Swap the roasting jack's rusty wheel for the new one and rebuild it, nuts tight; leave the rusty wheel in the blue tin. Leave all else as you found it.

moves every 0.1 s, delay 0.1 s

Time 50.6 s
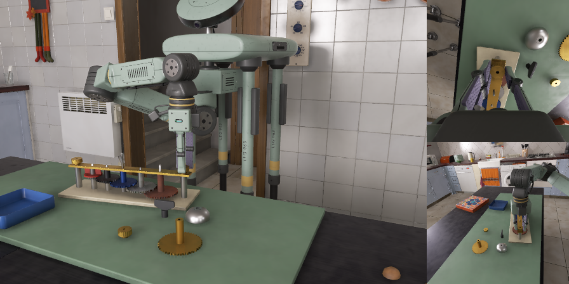C514 R481569476500600500500500400028e413523534

R500500500500443500500e498516492
R500500501500441500500e499509496
R500500501500442500500e500499501
R500500501500442500500e500501500
R500500501500442500500e500498501
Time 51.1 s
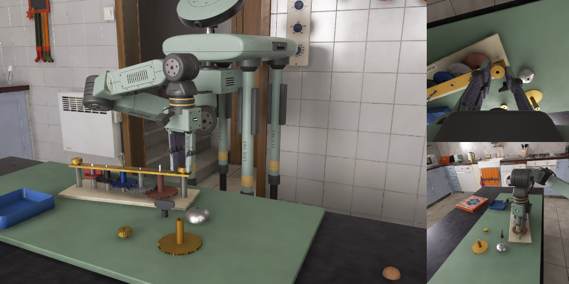C514 R481569476500600500586500449028e412529531

R500500501500442500500e500504498
R500500501500444500500e500499501
R500500501500443500500e501499500
R500500501500443500500e500497502
R500500501500442500500e500502499
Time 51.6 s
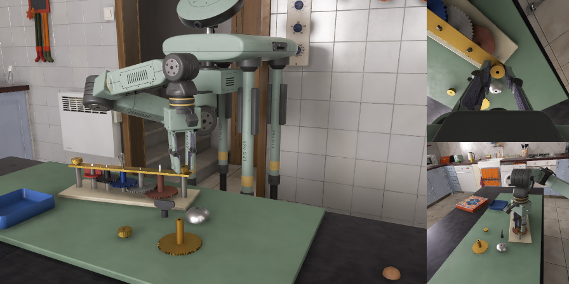C514 R481569476500600500587500550028e412529531

R500500501500443501500e500501499
R500500500500442501500e501497500
R500500500500443500500e501498500
R499500500500443500500e500499501
R499500500500443500500e500502499
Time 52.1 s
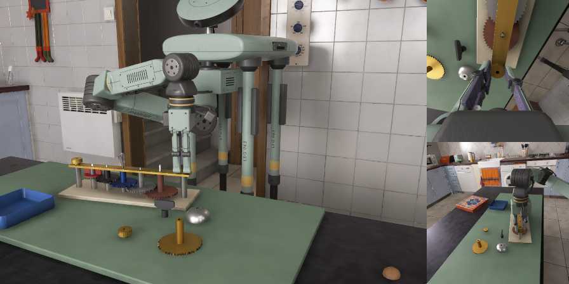C514 R481569476500600500500500600028e412529531

R500500500500444500500e500498501
R500500500500443500500e500502499
R500500500500442500500e500499501
R500500500500442500500e500503498
R500500500500443500500e500499500
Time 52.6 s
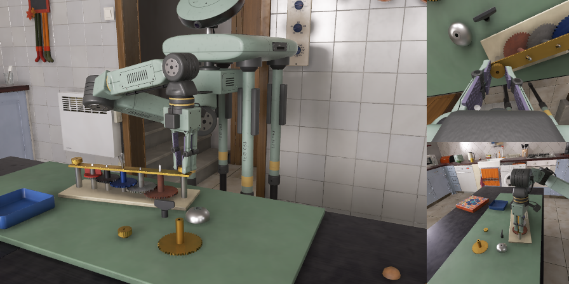C514 R481569476500600500414500550028e412529531

R500500500500443500500e500500500
R500500500500442500500e500498501
R500500500500443500500
R500500500500446500500e499514493
R500500500500467500500
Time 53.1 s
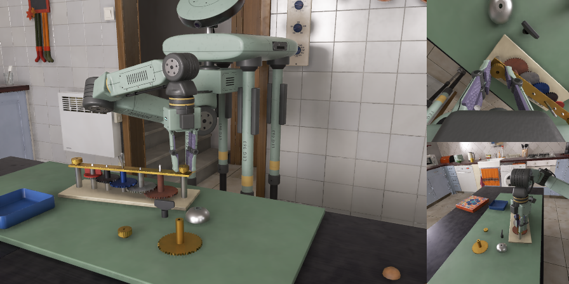C514 R481569476500600500412500452028e412531530

R500500500500486500500
hold
hold
R500500500500524500510
R500500500500547500509
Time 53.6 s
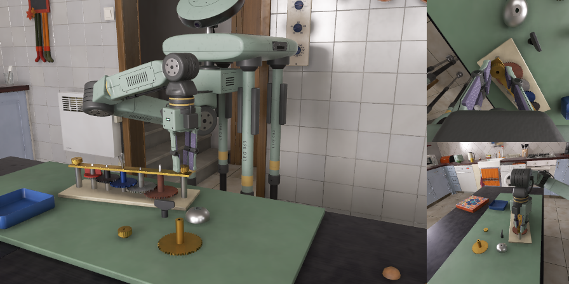C514 R481569476500600500423500436028e412533529

R500500500500557500500
R500500501500556500500
R500500500500558500500e504474514
R501500500500557500500e503486507
R500499500500558500500e501495503
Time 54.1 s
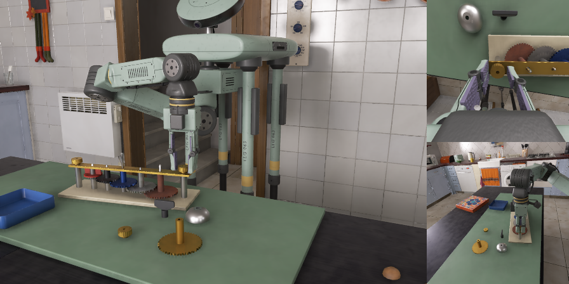C514 R481569476500600500406499533037e413522534

R500500500500557500500e499501500
R500500500500557500500e499502500
R500500500499558500500e500499501
R500500500500557500500e500498502
R500500500500558500500e500496502
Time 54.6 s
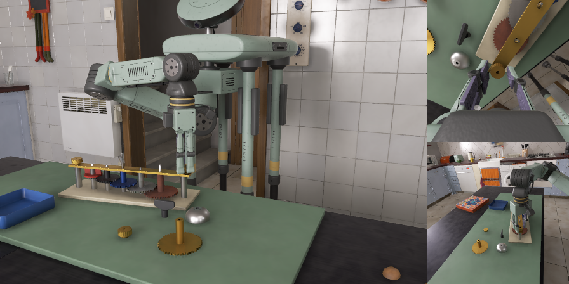C514 R481569476500600500482500598037e414521535

R500500500500557500500e499501500
R500500500500558500500e500500500
R500500500500557500500e500501500
R500500500500557500500e500502499
R500500500500558500500e500500500
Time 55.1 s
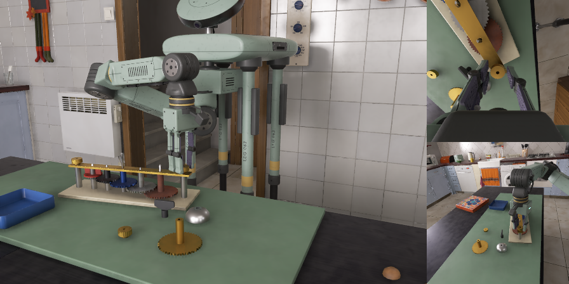C514 R481569476500600500576500565037e414521535

R500500500500556500500e500501499
R500500500500557500500e500499500
R501500500500557500500e500501499
R500500500500556500500e500502499
R500500499500557500500e501499500
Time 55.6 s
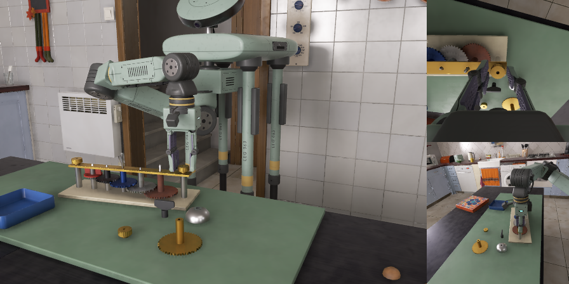C514 R481569476500600500594500467037e414521535

R500500499500558500500e500501499
R500500500500557500500e500500500
R500501500500557500500e500501499
R500500500500557500500
R500500500500557500500e503491504
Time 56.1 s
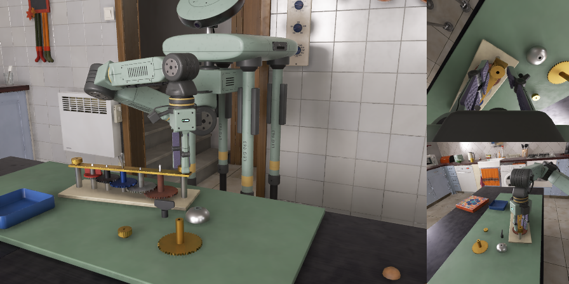C514 R481569476500600500519500402037e414521535

R499499501500550501487e501497502
R500500500500512500500
R500500500500470500500
R500500500500447500500
R500500500500442500500e496527486
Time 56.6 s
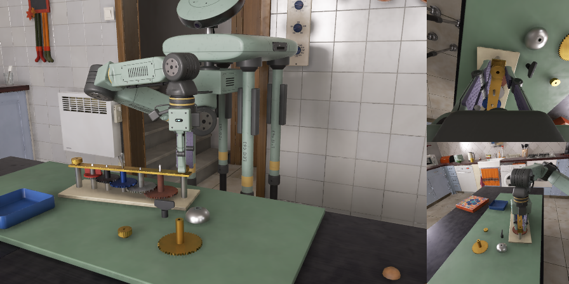C514 R481569476500600500499500400028e414522535

R500500500500442500500e498517491
R500500500500444500495e500507496
R500500500500442500500e500502499
R500500500500442500500e500503498
R500500500500442500500e500500500
